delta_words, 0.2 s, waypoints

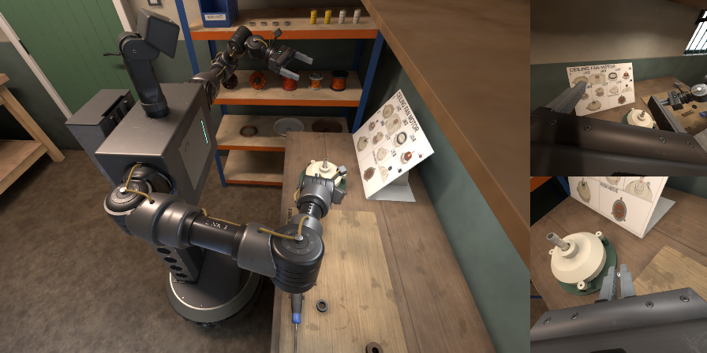R 231 717 592, 51 68 53, 72 0 -70, 8. L 126 422 958, 85 22 -48, -52 13 -85, 110. Base. Camera 1628, -3 73 68, 100 4 0

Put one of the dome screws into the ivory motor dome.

R right 26 up 4 away 53 tipaway 0 close 8 L right 0 tipaway 0
